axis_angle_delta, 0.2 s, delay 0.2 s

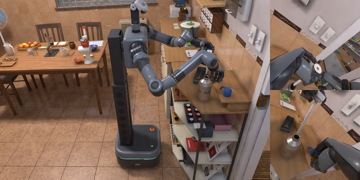R 577 -320 247, 1 0 -100, 76 65 1, 13, tips 17 34 123, 25 62 124, 6 63 124, -14 59 121. L 556 -179 391, 16 -94 -29, -96 -22 18, 14, tips 16 -25 123, 25 -66 125, 6 -45 64, -14 -43 57. Base. Camera 183 -1582 1036, -9 82 -56, 100 7 -6

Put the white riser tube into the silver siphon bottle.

right position: 0.0 0.0 0.0; gripper: 0.0; thumb: 0.4 2.5 -1.0; index: -0.1 -1.6 -0.6; middle: 0.0 -0.8 -0.3; ring: 0.0 0.0 0.0
left position: -0.2 -0.7 -2.6; rotation: 0.27 -0.35 0.90 0.1; gripper: 0.0; thumb: 0.9 -3.7 -1.6; index: -0.3 3.6 -1.8; middle: 0.0 0.0 0.0; ring: 0.0 0.0 0.0
base: 0.0 0.0 0.0
